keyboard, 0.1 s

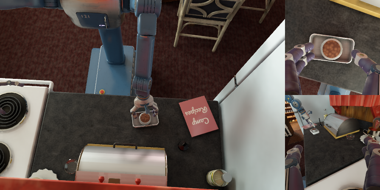R -604 988 368, 88 19 -43, -45 5 -89, 126, tips 0 -75 146, 12 74 147, -12 74 147. L 22 1114 325, 6 94 -34, -98 -1 -20, 79, tips 0 49 145, 12 -47 147, -12 -47 146. Camera 1196, 1 93 36, 100 -1 0

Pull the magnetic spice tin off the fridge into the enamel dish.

L> r12 w1
